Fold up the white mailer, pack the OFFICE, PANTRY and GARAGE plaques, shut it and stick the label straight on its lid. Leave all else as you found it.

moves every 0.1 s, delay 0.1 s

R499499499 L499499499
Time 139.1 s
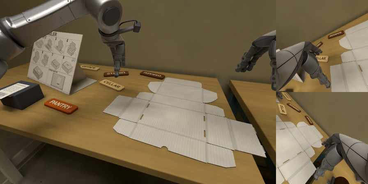C531 R584539334500600500500500600104t509490633i525612635m507613635r489613631e645536269 L482549376500600500500500400104t509510633i525388635m507387635r489387631e406524315 E500530

R499498499 L499498499
R499495499e499497502 L499495499e501497501
R499490499e499492502 L499491499e501493501
R499486498e500488502 L499486498e501488501
R499483498e500484502 L499483498e501485501
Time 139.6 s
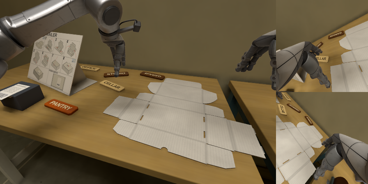C531 R584539334500600500500500600104t509490633i525612635m507613635r489613631e645536269 L482549376500600500500500400104t509510633i525388635m507387635r489387631e406524315 E500530

R499479499e500480501 L499479499e501481501
R499475499e499478503 L499476499e502478501
R499472499e498477504 L499472499e502476500
R499472499e498477504 L499472499e502477500
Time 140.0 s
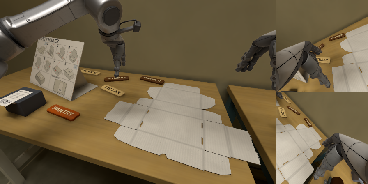C531 R584539334500600500500500600104t509490633i525612635m507613635r489613631e645536269 L482549376500600500500500400104t509510633i525388635m507387635r489387631e406524315 E500530

R499476499e499479503 L499476499e502479501
R498477499e499479503 L499477499e501479501
R498477499e499479502 L499477499e501479501
R499477498e499479502 L499477498e501480501
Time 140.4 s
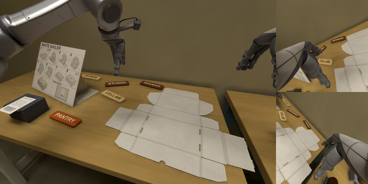C531 R584538334500600500500500600104t509490633i525612635m507613635r489613631e644536270 L482548376500600500500500400104t509510633i525388635m507387635r489387631e407523315 E500530

R499477498e499479502 L499477498e501480501
R499478499e500480502 L499478499e501480501
R499478499e499479502 L499478499e501479501
R499477499e499479502 L499477499e501479501
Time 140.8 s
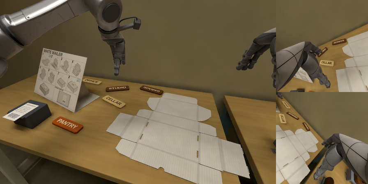C531 R584538333500600500500500600104t509490633i525612635m507613635r489613631e644536270 L482548376500600500500500400104t509510633i525388635m507387635r489387631e407523315 E500530

R499477499e499479502 L499478499e501479501
R499477499e499479502 L498478499e501479501
R499477499e499479502 L498477498e501479501
R499476498e499479502 L499476498e501479501
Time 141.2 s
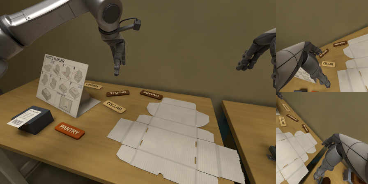C531 R584538334500600500500500600104t509490633i525612635m507613635r489613631e644536269 L482548376500600500500500400104t509510633i525388635m507387635r489387631e406523315 E500530

R499476498e499479502 L499476499e502479501
R498478499e499480502 L499478499e502480501
R498480499e499482502 L499480499e501482501
R499479499e499482503 L499480499e501482501
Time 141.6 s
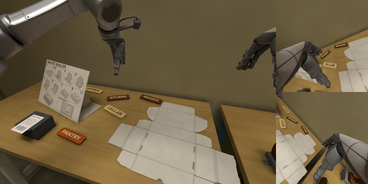C531 R584537334500600500500500600104t509490633i525612635m507613635r489613631e644535269 L482547376500600500500500400104t509510633i525388635m507387635r489387631e407523315 E500530

R499479498e499481502 L499479498e501482501
R499480498e500482502 L499480498e501482501
R499480498e500481502 L499480498e501482501
R498477499e499480503 L498478499e501480501
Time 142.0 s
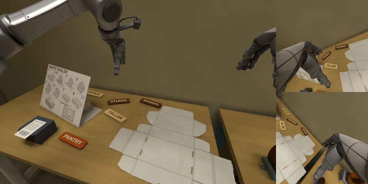C531 R584538333500600500500500600104t509490633i525612635m507613635r489613631e644536269 L483548375500600500500500400104t509510633i525388635m507387635r489387631e407523315 E500530

R498478499e499480503 L498478499e501480501
R499477499e499479502 L499477499e501479501
R499478499e500479501 L499478498e501480501
R499480498e500480501 L499480498e501481501
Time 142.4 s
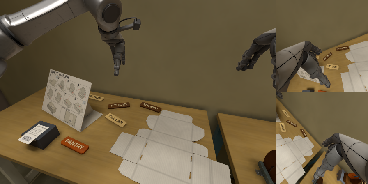C531 R584538333500600500500500600104t509490633i525612635m507613635r489613631e644536269 L482548375500600500500500400104t509510633i525388635m507387635r489387631e406523315 E500530

R499484498e501483500 L499484499e500484501
R499487499e500487501 L499488499e500488501
R499492499e500493502 L499492499e501494501
hold
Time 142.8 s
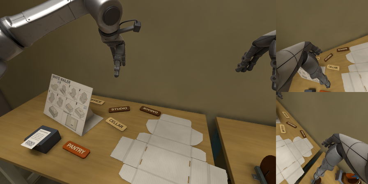C531 R584539333500600500500500600104t509490633i525612635m507613635r489613631e645536268 L483549375500600500500500400104t509510633i525388635m507387635r489387631e406524315 E500530

hold
hold
hold
B500500499
B501501493
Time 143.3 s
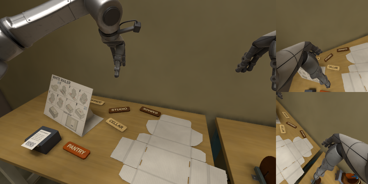C531 R584540333500600500500500600104t509490633i525612635m507613635r489613631e645536268 L483549375500600500500500400104t509510633i525388635m507387635r489387631e406524315 E500530

B502503483
B503504471
B504506461
B505507451
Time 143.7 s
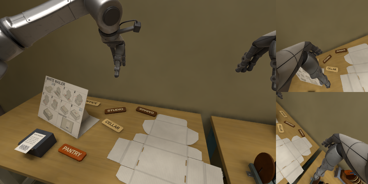C531 R584539333500600500500500600104t509490633i525612635m507613635r489613631e645536268 L483549376500600500500500400104t509510633i525388635m507387635r489387631e407524315 E500530

L499499498 B506508441
B507509434
B508511428
B509511424
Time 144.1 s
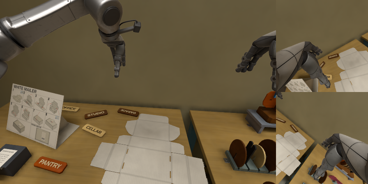C531 R584539333500600500500500600104t509490633i525612635m507613635r489613631e645536268 L482549375500600500500500400104t509510633i525388635m507387635r489387631e406524315 E500530

B509511421
B509511421
B509511421
B509511424
